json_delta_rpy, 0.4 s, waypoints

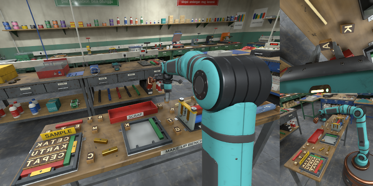R 721 -295 63, 0 0 -100, -86 51 1, 41. Camera 71 209 498, 82 -37 -43, -43 -90 -5

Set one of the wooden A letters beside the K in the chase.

{"arm": {"position": {"x": -30.3, "y": 93.4, "z": 36.8}, "rotation": {"roll": -0.2, "pitch": 0.0, "yaw": 5.9}, "grip": 0.30}}
